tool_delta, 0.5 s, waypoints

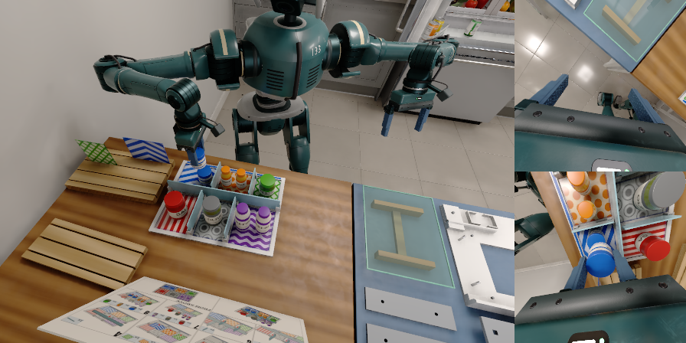R -158 568 506, 1 100 0, -19 0 -98, 45. L 469 526 595, 7 95 -29, -97 0 -23, 110. Base. Camera 710, 3 78 62, 100 -3 0

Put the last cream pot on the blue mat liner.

R444491543500499500488 L500500500500499500500 B500500500
